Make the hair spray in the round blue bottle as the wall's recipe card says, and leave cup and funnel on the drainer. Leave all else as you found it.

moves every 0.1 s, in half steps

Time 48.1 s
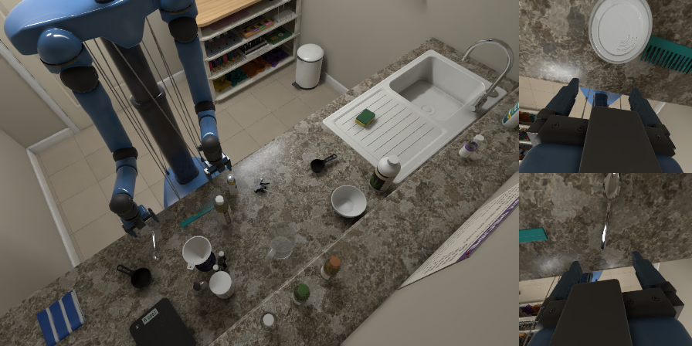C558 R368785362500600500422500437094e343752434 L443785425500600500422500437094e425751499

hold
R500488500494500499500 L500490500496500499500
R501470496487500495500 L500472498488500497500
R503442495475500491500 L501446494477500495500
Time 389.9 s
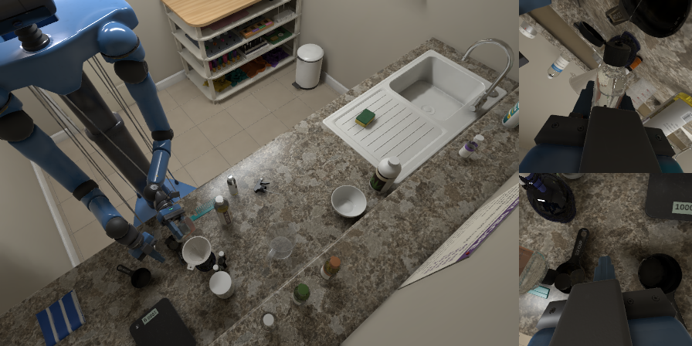C558 R391787327548583471448500414000e306760395 L418769347565517426554557562042e374763470

hold
hold
hold
hold
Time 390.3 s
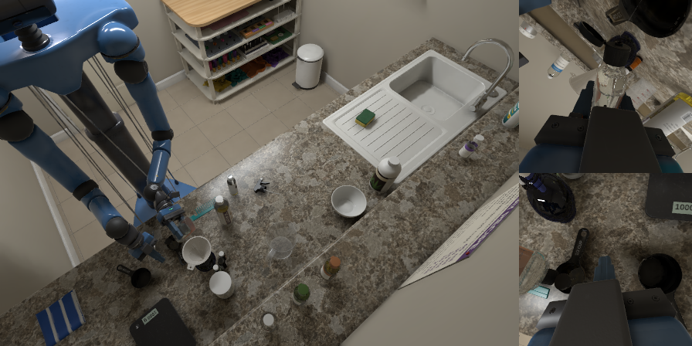C558 R391787327548583471448500414000e306760395 L418769347565517426554557562042e374763470

hold
hold
hold
hold
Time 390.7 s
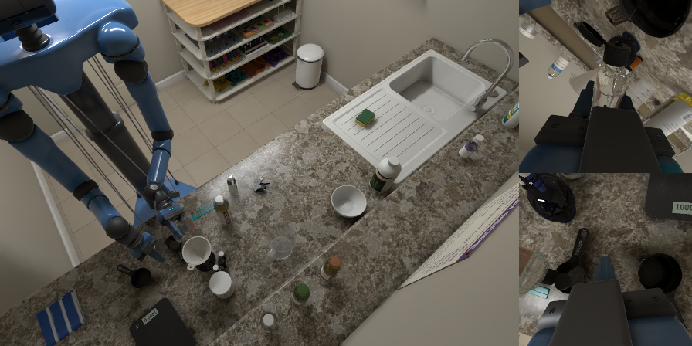C558 R391787327548583471448500414000e306760395 L418769347565517426554557562042e374763470

hold
hold
hold
hold
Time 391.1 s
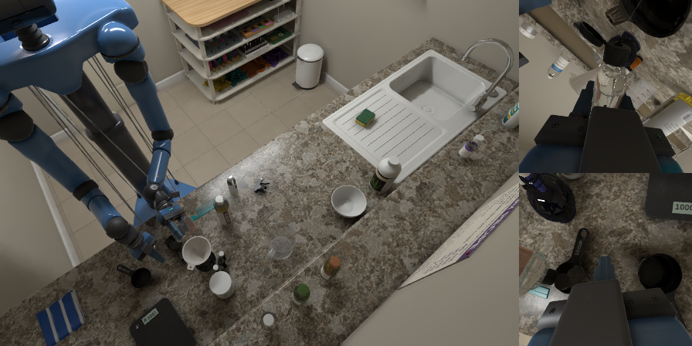C558 R391787327548583471448500414000e306760395 L418769347565517426554557562042e374763470

hold
hold
hold
hold
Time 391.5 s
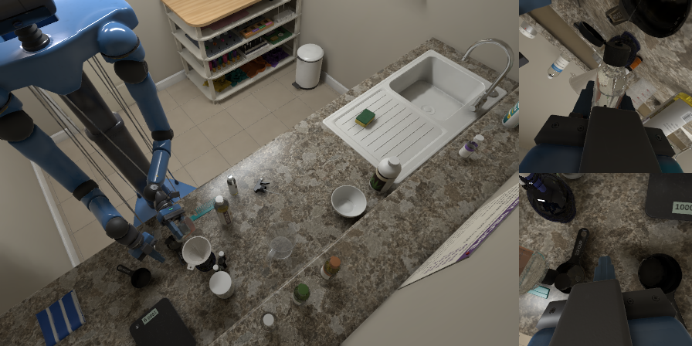C558 R391787327548583471448500414000e306760395 L418769347565517426554557562042e374763470

hold
hold
hold
hold
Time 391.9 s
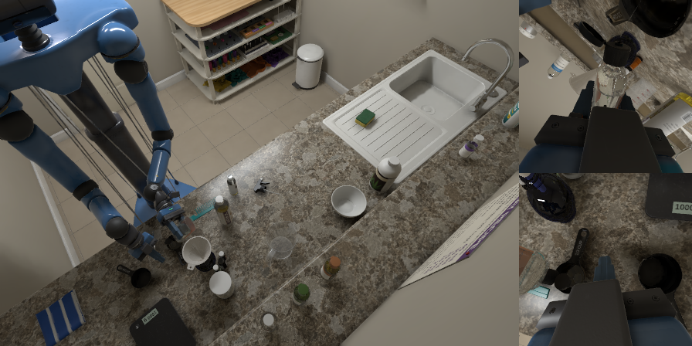C558 R391787327548583471448500414000e306760395 L418769347565517426554557562042e374763470

hold
hold
hold
hold
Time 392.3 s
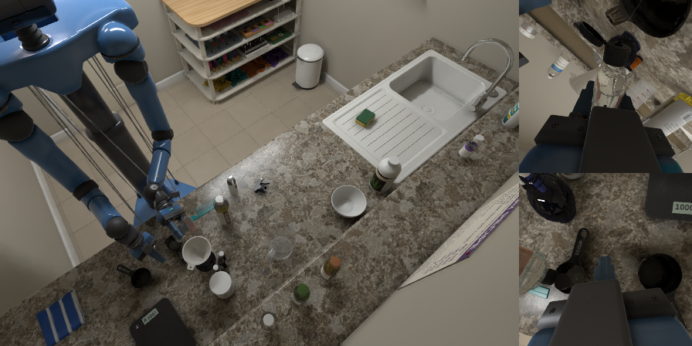C558 R391787327548583471448500414000e306760395 L418769347565517426554557562042e374763470

hold
hold
hold
hold
